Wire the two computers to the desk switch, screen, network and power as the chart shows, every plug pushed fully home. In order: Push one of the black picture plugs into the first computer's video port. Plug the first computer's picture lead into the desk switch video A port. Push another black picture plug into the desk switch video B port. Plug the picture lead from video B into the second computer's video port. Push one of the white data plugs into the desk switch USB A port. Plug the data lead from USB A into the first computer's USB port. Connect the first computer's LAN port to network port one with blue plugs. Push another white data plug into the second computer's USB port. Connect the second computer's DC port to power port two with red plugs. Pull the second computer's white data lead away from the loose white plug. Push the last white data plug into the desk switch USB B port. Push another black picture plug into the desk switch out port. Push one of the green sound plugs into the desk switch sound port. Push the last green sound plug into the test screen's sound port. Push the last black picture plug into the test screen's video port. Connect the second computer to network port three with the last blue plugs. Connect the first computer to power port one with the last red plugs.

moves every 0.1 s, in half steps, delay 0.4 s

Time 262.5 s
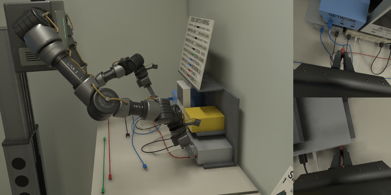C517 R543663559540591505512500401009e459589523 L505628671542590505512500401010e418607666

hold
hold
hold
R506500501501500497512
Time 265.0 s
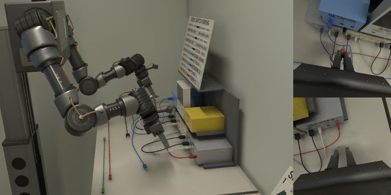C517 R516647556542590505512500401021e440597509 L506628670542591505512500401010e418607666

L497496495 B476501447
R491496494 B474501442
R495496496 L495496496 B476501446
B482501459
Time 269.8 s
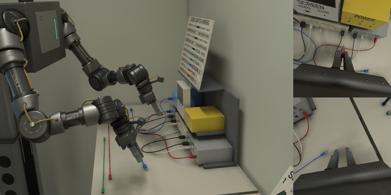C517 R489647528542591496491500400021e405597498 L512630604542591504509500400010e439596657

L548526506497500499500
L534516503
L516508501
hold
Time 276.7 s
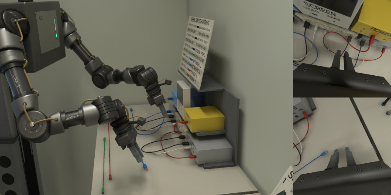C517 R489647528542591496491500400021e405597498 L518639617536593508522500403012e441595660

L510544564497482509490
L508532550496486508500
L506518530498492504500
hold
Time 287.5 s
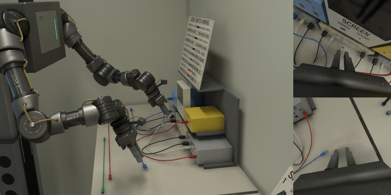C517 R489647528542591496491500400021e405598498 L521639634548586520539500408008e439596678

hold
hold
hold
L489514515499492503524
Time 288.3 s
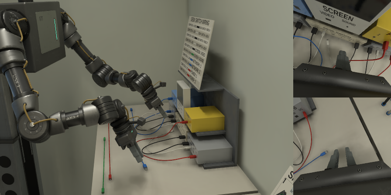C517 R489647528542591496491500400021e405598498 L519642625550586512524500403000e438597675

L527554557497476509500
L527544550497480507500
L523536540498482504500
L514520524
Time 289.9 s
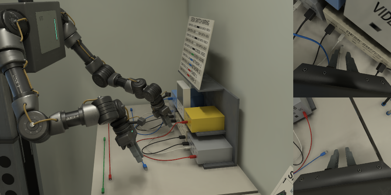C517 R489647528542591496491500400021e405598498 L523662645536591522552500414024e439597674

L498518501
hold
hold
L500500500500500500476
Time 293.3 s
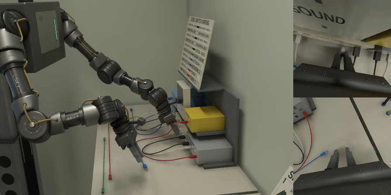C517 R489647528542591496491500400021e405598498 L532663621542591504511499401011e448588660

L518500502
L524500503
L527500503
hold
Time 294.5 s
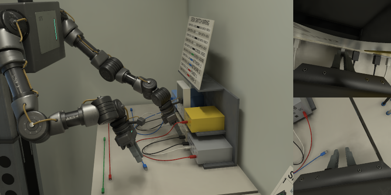C517 R489647528542591496491500400021e405598498 L536663621541591504511500401011e452584656

L504500499499500498512
L503500501
hold
L498500501
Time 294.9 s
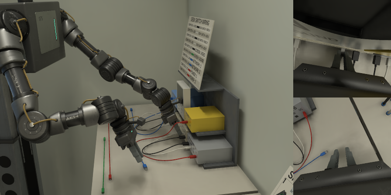C517 R489647527542591496491500400021e405598498 L536663621541591505511500401011e452585656

hold
L494498499
L482486498
L463474496
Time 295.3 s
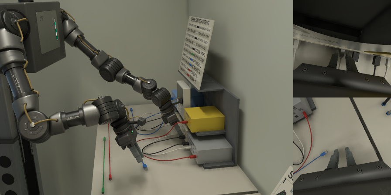C517 R490647528542591496491500400021e405598498 L536663621542591504511500401023e451585656

L449460496
L443452495500500500514
L442442494
L444436493
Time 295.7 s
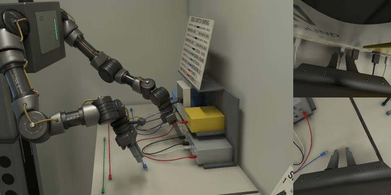C517 R489647527542591496491500400021e405598498 L534661621542591505511500401023e450586658

L449430494
L453428496
L457432498
L459436497
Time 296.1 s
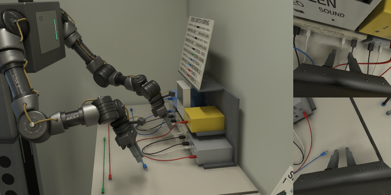C517 R489647528542591496491500400021e405598498 L523651619542591504511499401037e442594666

L463440496
L468446495
L481464496
hold
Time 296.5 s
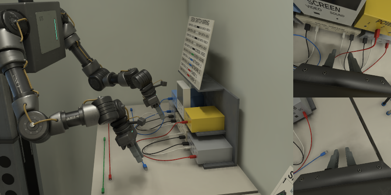C517 R489647528542591496491500400021e405598498 L514638619542591504511499401037e434599667

hold
hold
hold
L501500502
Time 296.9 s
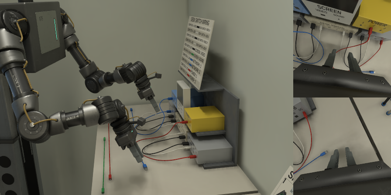C517 R489647527542591496491500400021e405598498 L508629618542591504511499401037e430602664

L503506508502508496500
L505516518503522491500
L503530532507538485500
L496540544508554483500e476508585
L476550550509570484500e471504605
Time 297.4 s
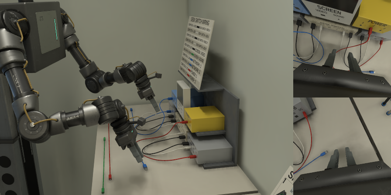C517 R489647528542591496491500400021e405598498 L509629618542591504511500401037e430602664

L450556551509580489500e462500618
L418566554509588496500e454494624
L389566557508590504500e453486622
L367560565506586513500e454476617
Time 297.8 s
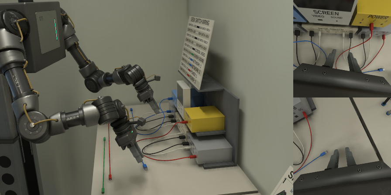C517 R489647527542591496491500400021e405598498 L509634623550587498488504401037e427603675

L358550566504578519500
L367538565502566520500
L394526554501548519500
L427514538500530514500
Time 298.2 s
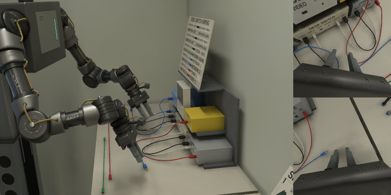C517 R489647528542591496491500400021e405598498 L495645634546585475437511423037e419602698

L464506518500516510500
L488502504501506504500
hold
hold
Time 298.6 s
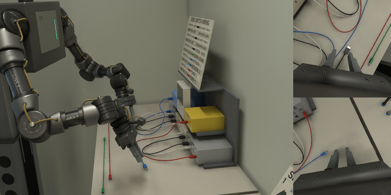C517 R489647528542591496491500400021e405598498 L470653646521590462409504459037e412596716

hold
L506510484500506500497
L513522467500512500500
L518534456500516500500
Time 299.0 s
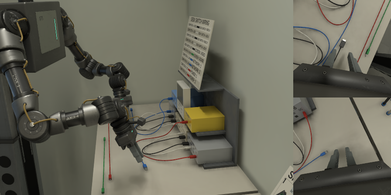C517 R489647528542591496491500400021e405598498 L465654648515591461406500465037e411595718

L516540460500514500500
L509546474500510500500
L503546491
L498542501
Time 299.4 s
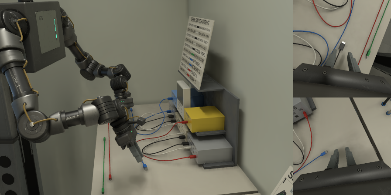C517 R489647528542591496491500400021e405598498 L467657644513591460405500470034e413596715

L499534503
L500520500
hold
hold
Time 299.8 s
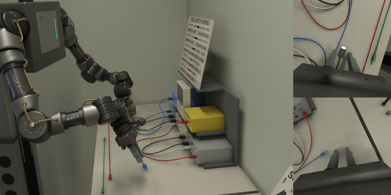C517 R489647528542591496491500400021e405598498 L469666639510591459403500476034e416599709

L500500500500500500466
hold
hold
hold
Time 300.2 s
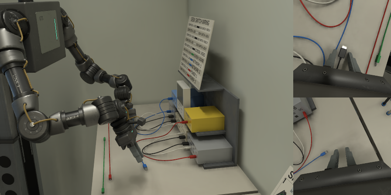C517 R489647528542591496491500400021e405598498 L469670639510591459403500476034e415599708

L500496500500498500500
L503478501500496500500
L506460501500490500500
L513456501500478500500
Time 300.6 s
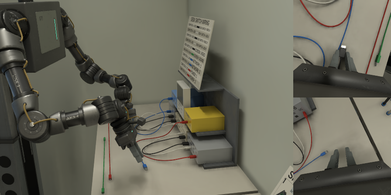C517 R489647528542591496491500400021e405598498 L469670640510591459403500476019e415599708

L517466500500468500500
L522476500500460500500
L524480500500458500500e483514485
L524482500500458500500
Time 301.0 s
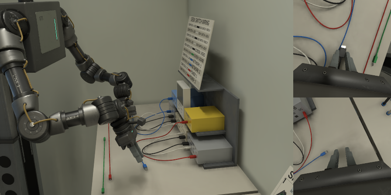C517 R489647528542591496491500400021e405598498 L469665640512591460404500471019e415599709

L524482500500458500500
L526482499500458500500
L529484500500458500500
L532486500502458499500
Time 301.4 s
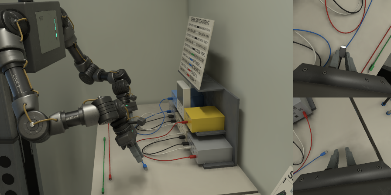C517 R489647528542591496491500400021e405598498 L474660640522591464415500447019e413600708

L537488501502458499500
L546490500500458500500
L554494501500458500500
L560496502500458500500
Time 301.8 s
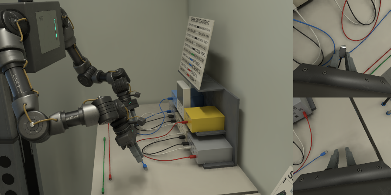C517 R489647528542591496491500400021e405598498 L479656640531591472434499425019e411603704

L564498502501458497500
L569498501501458497500
L572498502502458499500
L576498501500458500500
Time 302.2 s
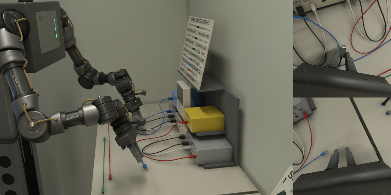C517 R489647528542591496491500400021e405598498 L488655640538591482458500409019e414604697

L579500502500458500500
L583508504500462500500
L585516504502468499500
L577526505501482497500
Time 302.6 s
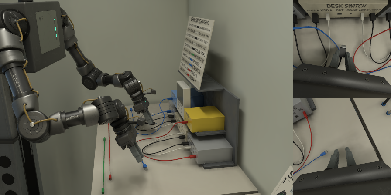C517 R489647528542591496491500400021e405598498 L502655641541591494486500401019e420604691

L564530505
L551528506
L541518506
L524508503500500500500
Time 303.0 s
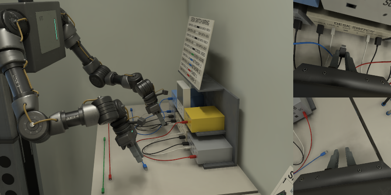C517 R489647528542591496491500400021e405598498 L518657641541591505510500401019e432599684

hold
hold
hold
hold
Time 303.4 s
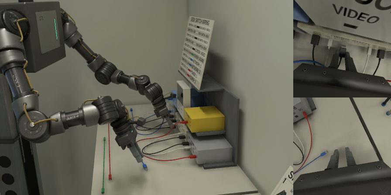C517 R489647528542591496491500400021e405598498 L528662643542591505511500401019e441594679

L504500502
L507502500
L513500501
L514500500
L518498502
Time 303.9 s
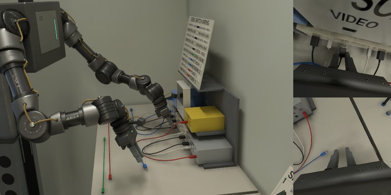C517 R489647528542591496491500400021e405598498 L528662642542591505512500401019e442593679

L520500501
L524500503
L528500502
L527500503
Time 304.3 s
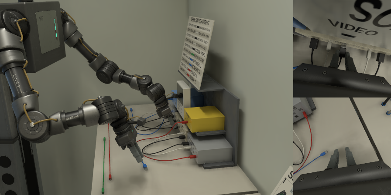C517 R489647528542591496491500400021e405598498 L531662643542591505512500401019e444592678

hold
L513500501
L506500501
hold
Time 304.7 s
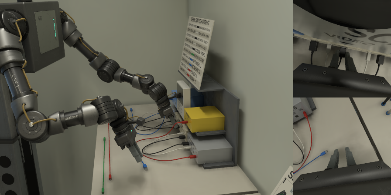C517 R489647528542590496491500400021e405598498 L533662643541591505511500401019e446590675

hold
hold
R488488521500488493500 L506500501499500498512
R475474544500476486500 L504500499
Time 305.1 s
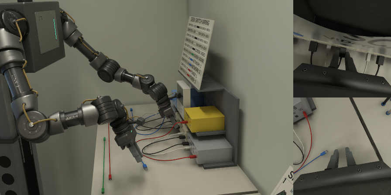C517 R489647528542591496491500400021e405598498 L533662643541591505512501401019e446590676

R462464560499466481500 L503500501
R460460562501464480500
R458460563502462479500
R458460563505464479500 L494496499
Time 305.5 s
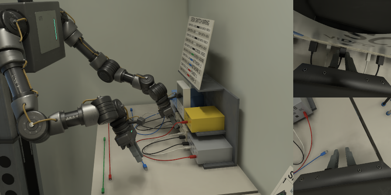C517 R489646529544590497493500400021e404598498 L533662643541591505512500401019e446591676

R458460563505464479500 L481486496e488508518
R458460563507462478500 L463474496
R458460566508462480500 L451462495
R460462559509466482500 L442456496500502500500
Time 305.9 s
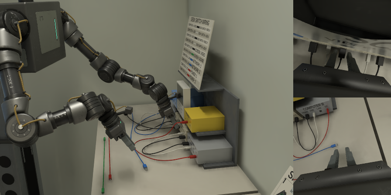C517 R481639540554583509517500401021e395598492 L533662643542591505512500401031e446591676

R474474540506478488500 L434450492501510494500
L428452491502520492500
R501498502 L429458488501528487500
L433462488500534486500
